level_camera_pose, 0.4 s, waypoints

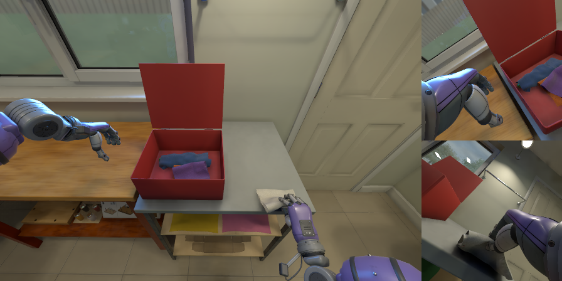R 253 534 273, 0 57 82, -1 -82 57, 0, tips 14 38 125, 20 53 126, 3 53 126, -13 46 121. L -341 387 386, 8 100 0, -1 0 -100, 60, tips 15 -10 124, 21 -85 126, 4 -84 125, -13 -85 121. Base. Head 0 42. Camera 1442, 0 67 74, 100 0 0
R563633318500557582499418557000t500500500i500500500m500500500r500500500 L415597347508600500499500400060t500500500i500500500m500500500r500500500 B500500500 E500500

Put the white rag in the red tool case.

R561614333500587549499451587000t502524490i500484494m501492496r500499499
